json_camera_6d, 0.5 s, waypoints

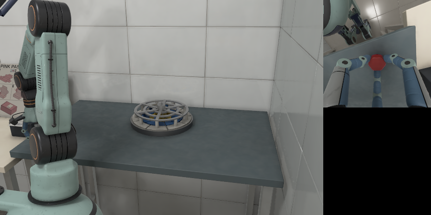R -493 129 1212, 2 93 37, -47 -32 82, 33, tips 0 -25 146, 22 12 146, -20 12 146. Base. Camera 600, -2 -93 -37
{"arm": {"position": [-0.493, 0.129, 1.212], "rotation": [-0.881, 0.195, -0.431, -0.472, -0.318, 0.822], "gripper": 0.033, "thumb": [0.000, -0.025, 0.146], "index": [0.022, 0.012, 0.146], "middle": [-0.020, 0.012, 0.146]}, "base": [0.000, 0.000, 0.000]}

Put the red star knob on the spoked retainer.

{"arm": {"position": [-0.413, 0.078, 1.232], "rotation": [-0.758, 0.259, -0.598, -0.651, -0.264, 0.711], "gripper": 0.018, "thumb": [0.000, -0.015, 0.142], "index": [0.009, 0.005, 0.140], "middle": [-0.007, 0.004, 0.140]}, "base": [0.000, 0.000, 0.000]}
